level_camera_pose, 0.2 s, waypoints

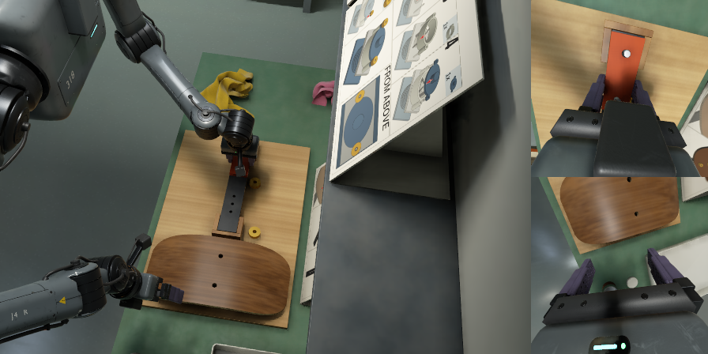R -183 1175 498, 34 91 23, 93 -29 -25, 94. L -9 1287 952, 4 97 26, 99 0 -14, 49. Base. Camera 1349, 4 82 57, 100 -5 0
R454794374534591523593471475094 L498822488504597526599500486049 B500500500

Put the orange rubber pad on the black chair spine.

L498822488504597526599500486064
